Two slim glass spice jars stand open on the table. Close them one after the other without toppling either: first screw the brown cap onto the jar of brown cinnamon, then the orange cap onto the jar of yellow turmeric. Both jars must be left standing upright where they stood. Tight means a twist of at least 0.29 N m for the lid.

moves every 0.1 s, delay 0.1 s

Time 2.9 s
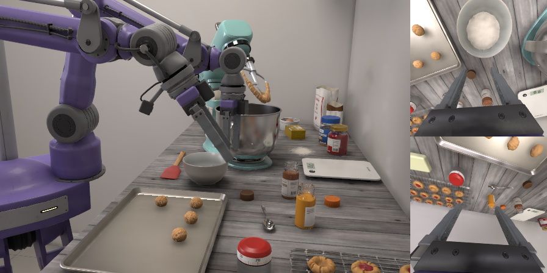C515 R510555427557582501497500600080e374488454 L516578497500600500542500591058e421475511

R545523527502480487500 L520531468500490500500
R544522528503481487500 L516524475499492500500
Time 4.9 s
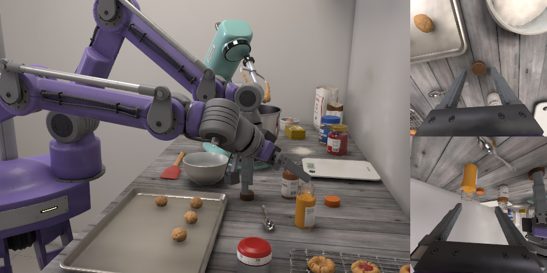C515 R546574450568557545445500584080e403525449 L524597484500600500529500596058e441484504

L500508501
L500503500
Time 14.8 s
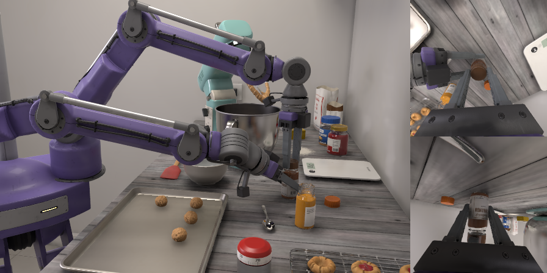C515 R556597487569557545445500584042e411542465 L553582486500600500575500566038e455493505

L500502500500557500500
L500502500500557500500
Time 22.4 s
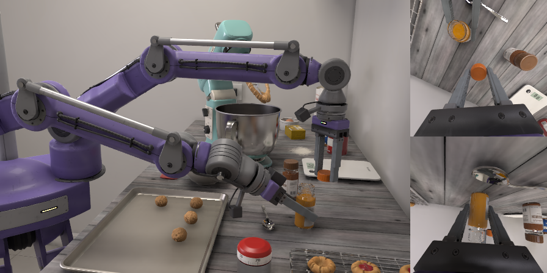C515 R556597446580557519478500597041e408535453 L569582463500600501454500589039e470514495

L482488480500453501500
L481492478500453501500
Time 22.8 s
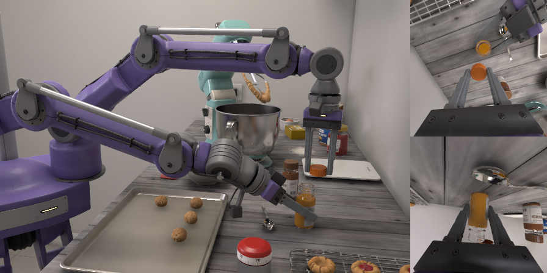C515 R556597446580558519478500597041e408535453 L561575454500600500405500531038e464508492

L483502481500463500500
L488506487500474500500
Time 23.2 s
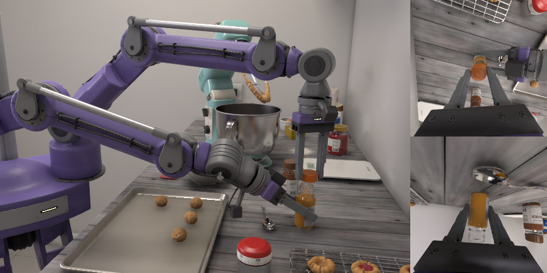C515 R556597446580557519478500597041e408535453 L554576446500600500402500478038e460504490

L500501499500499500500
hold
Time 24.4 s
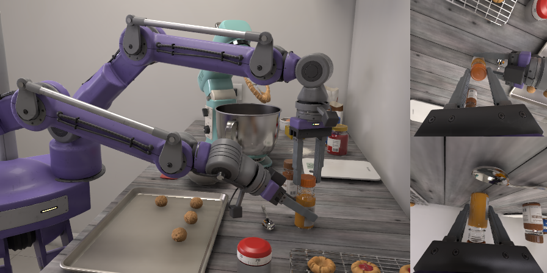C515 R556597446580558519478500597041e408535453 L553578446500600500404500474038e459504489

L500504500
hold
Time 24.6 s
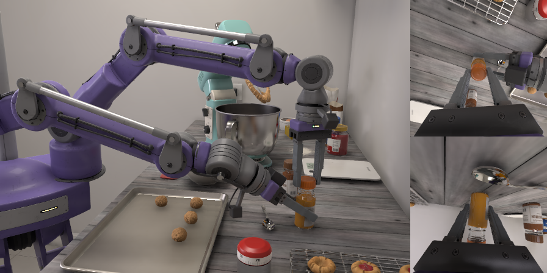C515 R556597446580558519478500597041e408535453 L553579446500600500404500474038e459504489

hold
L500502500
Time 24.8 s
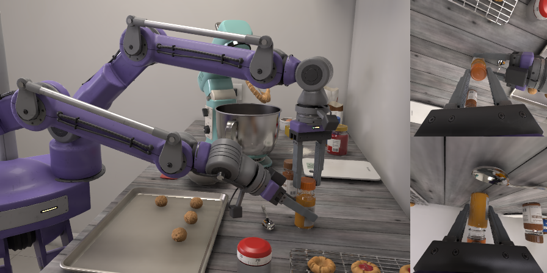C515 R556597446580558519478500597041e408535453 L553580446500600500404500474038e459504489

L500504500
L500505500
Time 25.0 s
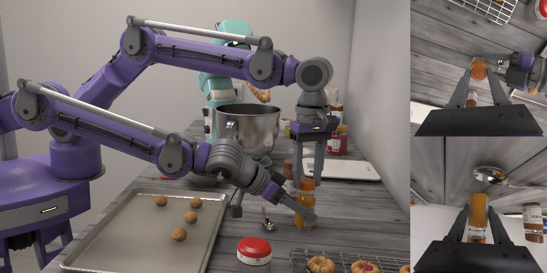C515 R556597446580558519478500597041e408535453 L553580446500600500404500474038e459504489

L500505500500501500500
L500503500500511500500
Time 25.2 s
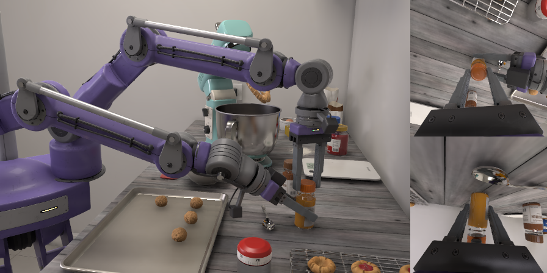C515 R556597446580558519478500597041e408535453 L553581446500600500404500474038e460504489

L500502500500524500500
L500502500500539500500
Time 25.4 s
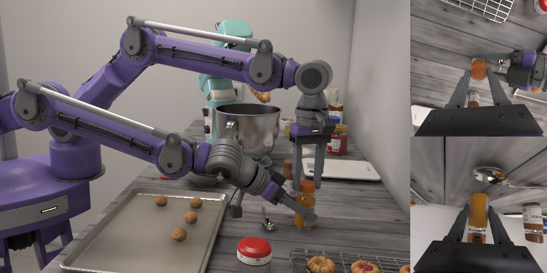C515 R556597446580557518478500597041e408535453 L553581446500600500401500484038e460504489

L500502500500551500500
L500502500500556500500
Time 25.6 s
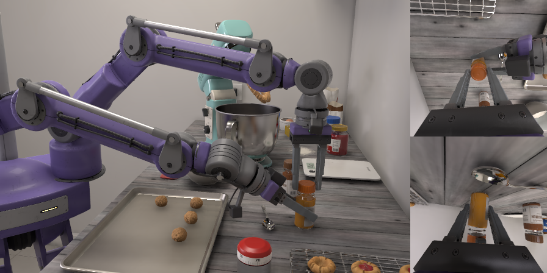C515 R556597446580557518478500597041e408535453 L553581446501600500401500515038e460504489

L500502500500557501500
L500502500500557501500
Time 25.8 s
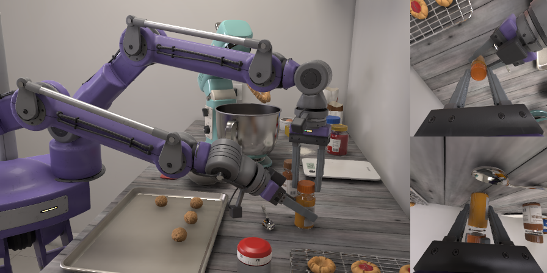C515 R556597446580557518478500597041e408535453 L553581446501600500416500554038e459504489

L500502500500557500500
L500502500500557500500
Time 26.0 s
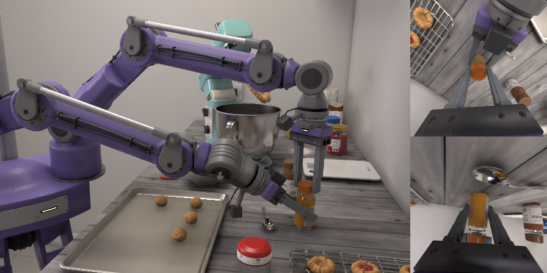C515 R556597446580558518478500597041e408535453 L553581446500600500444500583038e460504489

L500502500500557500500
L500502500500557500500
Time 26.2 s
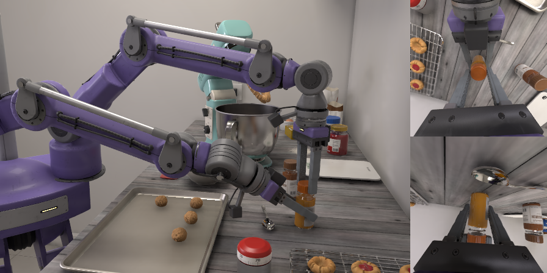C515 R556597446580557518478500597041e408535453 L553582446500600500483500598038e459504489

L500502500500558500500
L500502500500558500500
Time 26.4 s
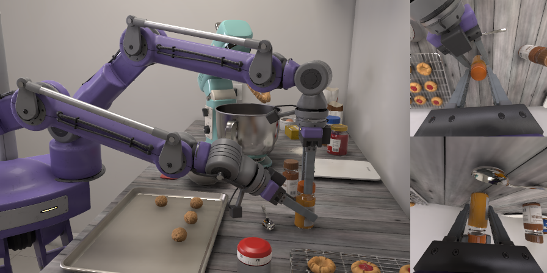C515 R556597446580557518478500597041e408535453 L553582446500600500524500597038e459504489

L500502500500557500500
L500502500500557500500
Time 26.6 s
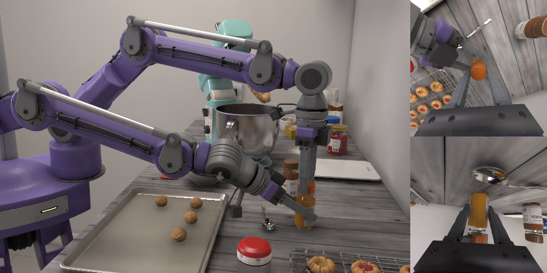C515 R556597446580557518478500597041e408535453 L553582446500600500561500579038e460504489

L500502500500557500500
L500501500500557500500
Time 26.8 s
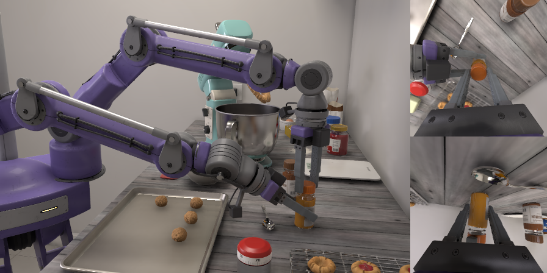C515 R556597446580557518478500597041e408535453 L553582446500600500588500548038e460504489

L500501500500557500500
L500501500500557500500
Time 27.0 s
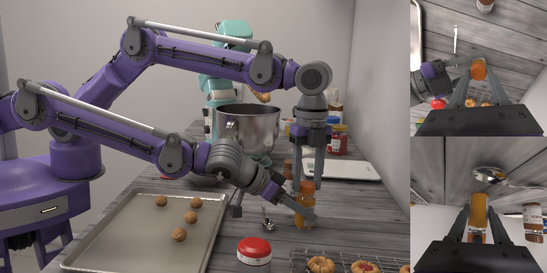C515 R556597446580558518478500597041e408535453 L553582446500600500600500508038e460504489

L500501500500557500500
L500501500500557500500
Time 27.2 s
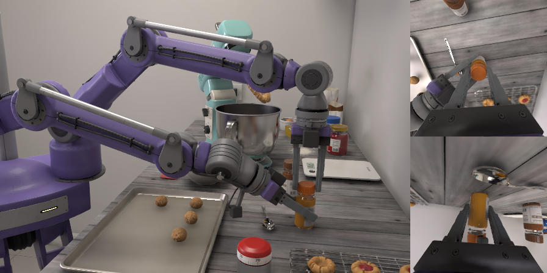C515 R556597446580558518478500597041e408535453 L553582446500600500594500467038e460504489

L500501500500556500500
L500501500500549500500
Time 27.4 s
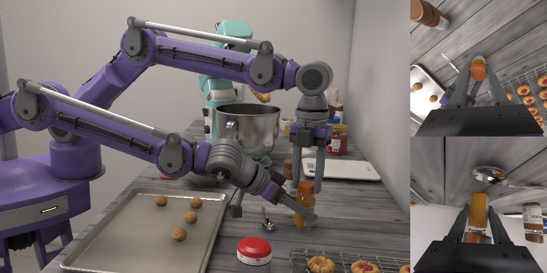C515 R556597446580558518478500597041e408535453 L553582446500600500573500432038e460505489

L500501500500541500500
L500501500500532500500
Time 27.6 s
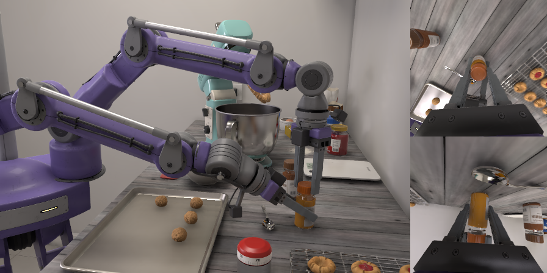C515 R556597446580558518478500598041e408535453 L553582446500600500547500411038e460505489

L500501500500523500500
L500501500500513500500
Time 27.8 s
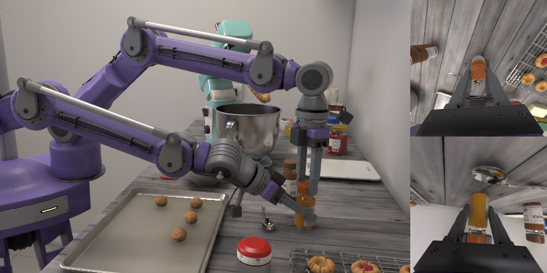C515 R556597446580558517479500598041e408534453 L553582446500600500528500404038e460505489

hold
L500501500500503500500
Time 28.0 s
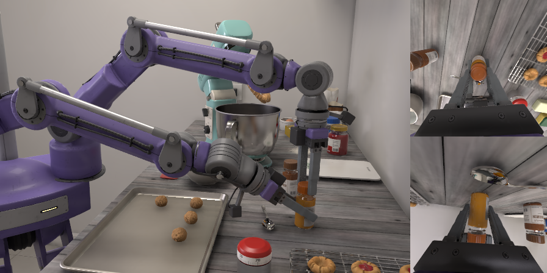C515 R556597446580557517479500598041e408534454 L553582446500600500522500402038e460505489

hold
hold
R500500500500497500538 L500501500500502500520
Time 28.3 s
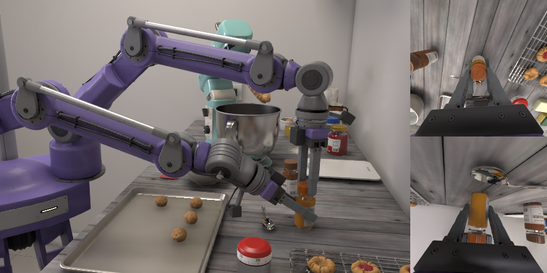C515 R556597446580557517479500598041e407534454 L553582446500600500521500402038e460505489

hold
R500500500500498500500
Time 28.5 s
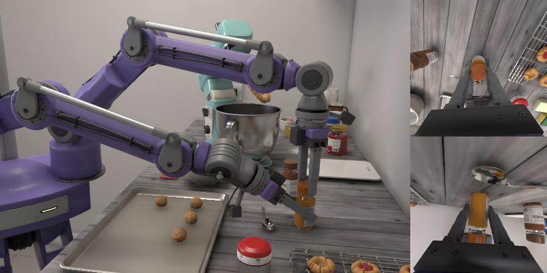C515 R556597446580557517479500598041e408534453 L553582446500600500521500402038e460505489

hold
hold
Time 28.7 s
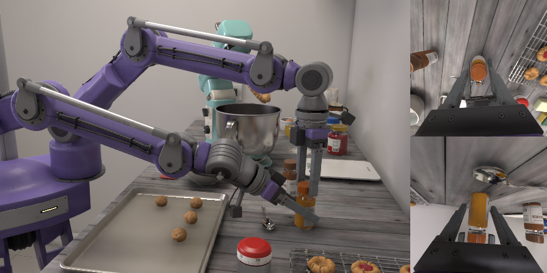C515 R556597446580557518478500598065e408535453 L553582446500600500520500402057e460505489

hold
R498499500 L500498500
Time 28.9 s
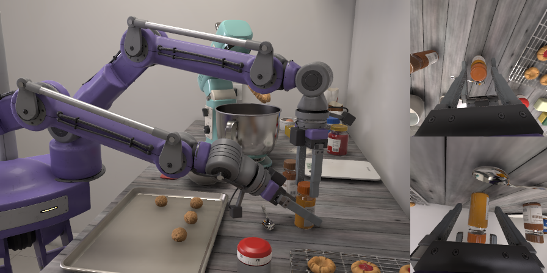C515 R556597446580557518478500597079e408535453 L553582446500600500520500402058e460505489

R492494498 L500490500
R484487496 L500480500
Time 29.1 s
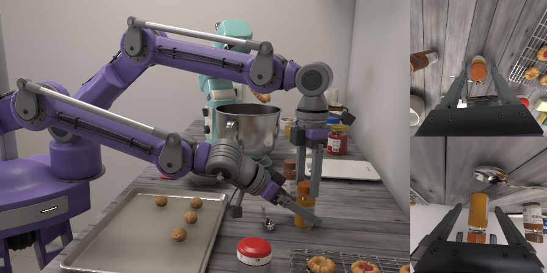C515 R556597446580557519477500597079e407534453 L553582446500600500520500402058e460505489

R473478494 L499469501
R467474493 L499462501
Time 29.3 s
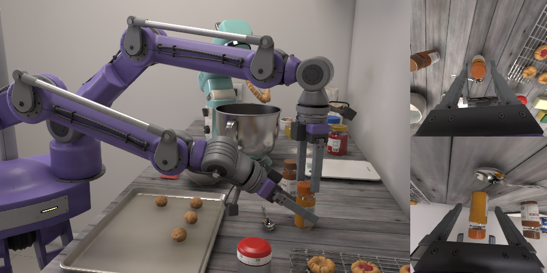C515 R554595446580557519477500597079e405529453 L553579446500600500520500402058e459504489

R471477493 L500466500
R479484495 L500476499
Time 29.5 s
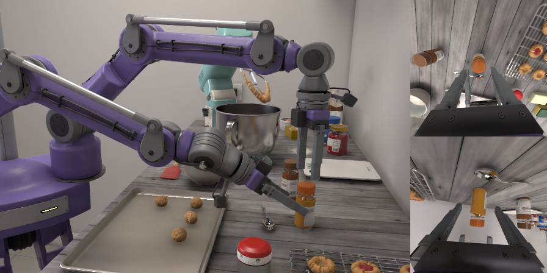C515 R546588444580557518478500597079e401518452 L553570446500600500520500402058e459503490

R490492498 L501489500
L501497500
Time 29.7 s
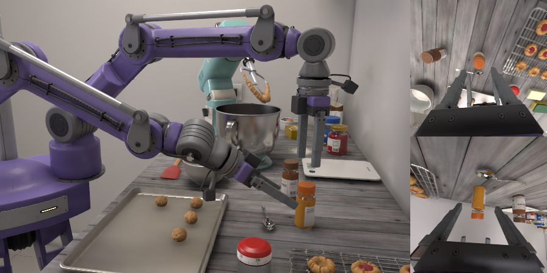C515 R541585443580557519477500597079e397512451 L553564446500600500520500402058e459503490

hold
hold
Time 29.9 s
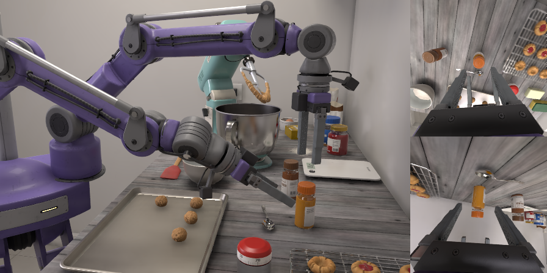C515 R540584443580557519477500597079e396511451 L553564446500600500520500402058e459503490

hold
hold
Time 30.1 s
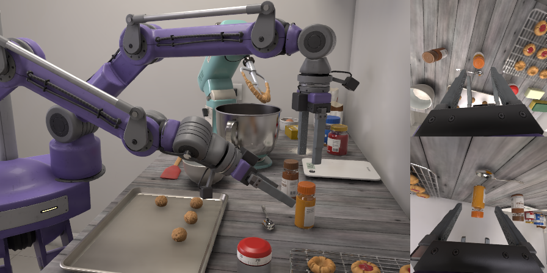C515 R540584443580557519477500597079e396512451 L553564446500600500520500402058e459503490

hold
hold
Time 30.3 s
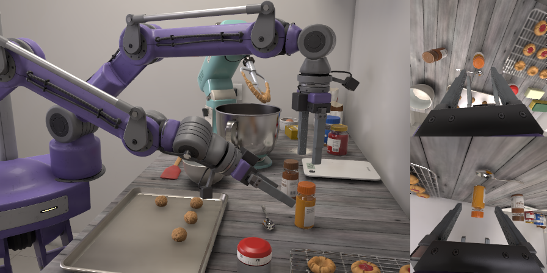C515 R540584443580557519477500597079e396512451 L553564446500600500520500402058e459503490

hold
hold
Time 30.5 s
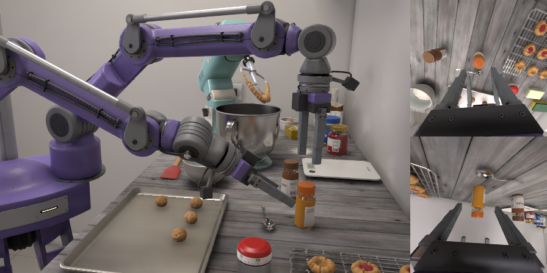C515 R540584443580557519477500597079e396512451 L553564446500600500520500402058e459503490

hold
hold
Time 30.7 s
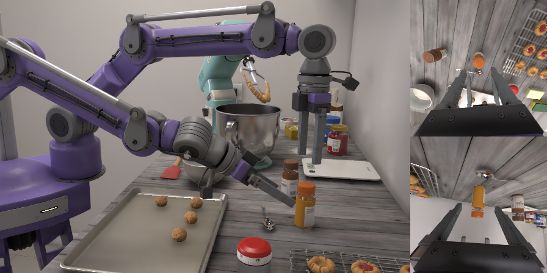C515 R540584443580557519477500597079e396512451 L553564446500600500520500402058e459503490

done
